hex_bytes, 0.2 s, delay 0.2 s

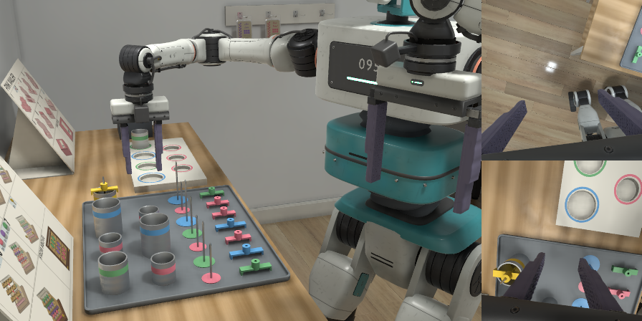R -236 459 1193, 0 100 0, 96 0 28, 60. L 243 295 682, 0 100 0, -65 0 76, 128. Base. Camera 1351, 0 35 94, 100 1 0

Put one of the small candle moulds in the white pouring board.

5A07CA81380080080087A800800800800800800000800800800
